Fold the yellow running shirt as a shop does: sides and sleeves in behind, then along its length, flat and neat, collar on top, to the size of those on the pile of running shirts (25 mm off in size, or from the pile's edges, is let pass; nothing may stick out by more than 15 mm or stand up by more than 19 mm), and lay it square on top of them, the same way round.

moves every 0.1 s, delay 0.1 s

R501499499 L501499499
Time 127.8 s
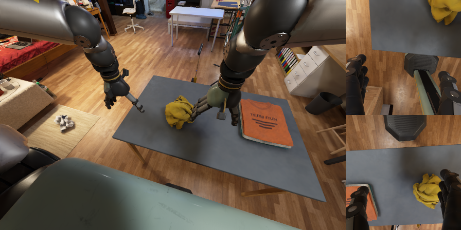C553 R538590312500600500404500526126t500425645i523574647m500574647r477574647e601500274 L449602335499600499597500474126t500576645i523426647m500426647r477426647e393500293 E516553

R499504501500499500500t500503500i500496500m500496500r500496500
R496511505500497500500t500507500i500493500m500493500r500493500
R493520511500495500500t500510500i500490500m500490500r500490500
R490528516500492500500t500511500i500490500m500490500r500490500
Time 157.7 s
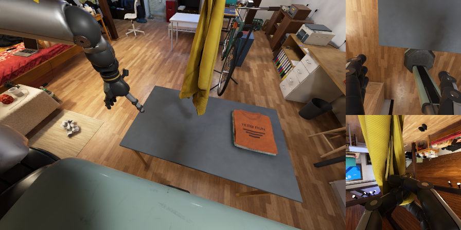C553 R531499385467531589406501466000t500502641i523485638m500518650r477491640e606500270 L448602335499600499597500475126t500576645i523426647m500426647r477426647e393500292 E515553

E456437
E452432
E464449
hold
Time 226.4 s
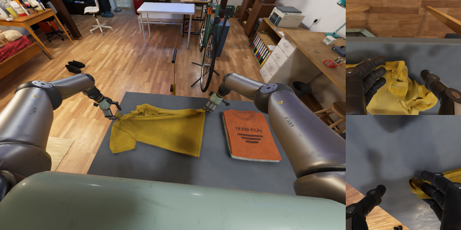C555 R570676391479597512452500412065t500458645i523540646m500540646r477540646e582570311 L399676371535594494515500599063t500541645i523460647m500460647r477460647e397569309 E505555

R502471484498500497500e517479498 L500473489500496506500
R501474479498500497500 L502476486500496505500
R500477477498500497500 L502478484500496505500
R498479476497500497500 L502479483500496506500
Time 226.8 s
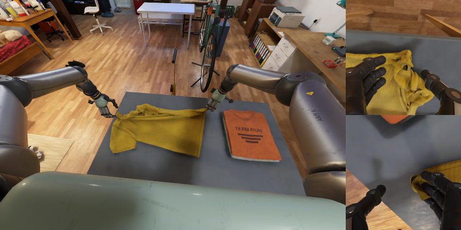C555 R570664386483598509452500412065t500458645i523540646m500540646r477540646e592559310 L398665368528596497509500600063t500541645i523460647m500460647r477460647e385559302 E505555

R497479475497500497500 L503481483500497506500
R497479475498500497500 L503481483500497505500
R498480475498500497500 L502482482500496505500
R498481476498500497500 L502482483501496505500
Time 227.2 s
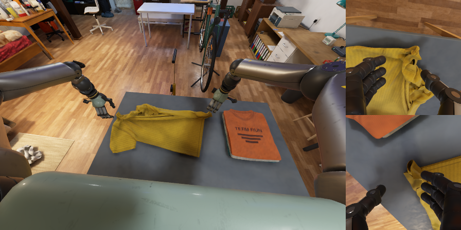C555 R569655376488599507452500412065t500458645i523540646m500540646r477540646e601550306 L399657361520598499504501600063t500541645i523460647m500460647r477460647e377553295 E505555

R499484480498500498500 L503485486500498504500
R499488485498500498500 L502489490500499502500
L502495495500499501500
R500498498
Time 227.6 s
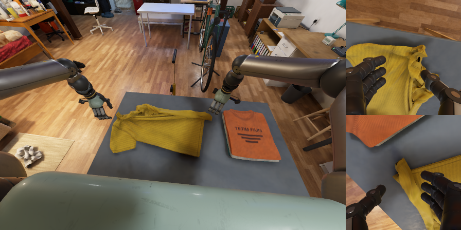C555 R568648367493600504452500412065t500458645i523540646m500540646r477540646e606545304 L399650355514599500500500600063t500541645i523460647m500460647r477460647e372550289 E505555

hold
hold
hold
hold
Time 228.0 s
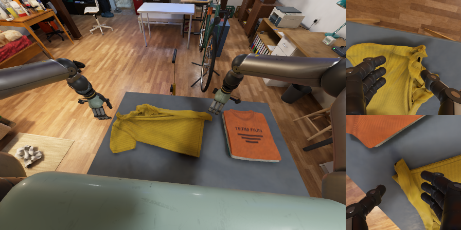C555 R568648367493600504452500412065t500458645i523540646m500540646r477540646e606545304 L400651355514599500499500600063t500541645i523460647m500460647r477460647e373550289 E505555

hold
R496502491500499500500t500502500i500498500m500497500r500497500 L502500493t500498500i500502500m500503500r500502500
R492505483500498500500t500506500i500494500m500494500r500494500 L505503487500501501500t500494500i500506500m500506500r500506500
R487507474500497499500t500509500i500491500m500491500r500491500e505499497 L507506481500501502500t500491500i500509500m500509500r500509500
